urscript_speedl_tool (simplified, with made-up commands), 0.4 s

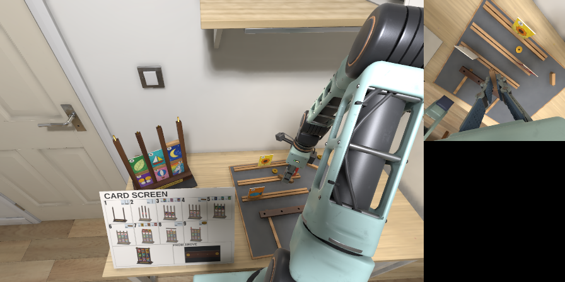R 295 679 459, -2 100 1, 48 1 88, 12. Base. Camera 829, 0 72 69, 100 0 0

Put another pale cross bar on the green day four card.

speedl(in_tool([0.201, -0.109, -0.092, 0.02, 0.02, -0.36]), a=5)
rq_move(255)
set_base([0.000, 0.000, 0.000])
